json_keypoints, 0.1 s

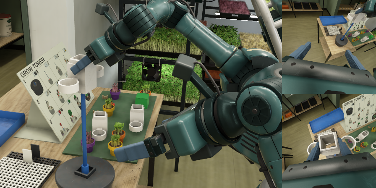R 531 -125 412, 67 -35 -66, -46 -89 0, 54. L 384 271 439, 63 -54 -56, -66 -75 0, 110. Base. Camera 424 759 737, -5 -91 -41, -100 3 4
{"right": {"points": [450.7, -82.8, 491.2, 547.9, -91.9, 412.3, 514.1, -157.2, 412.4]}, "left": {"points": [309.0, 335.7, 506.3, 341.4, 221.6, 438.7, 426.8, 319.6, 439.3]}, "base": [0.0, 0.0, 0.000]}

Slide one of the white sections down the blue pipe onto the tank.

{"right": {"points": [450.4, -82.5, 488.3, 545.7, -95.4, 409.5, 515.8, -153.2, 409.6]}, "left": {"points": [308.9, 335.8, 506.3, 341.3, 221.7, 438.8, 426.7, 319.7, 439.4]}}
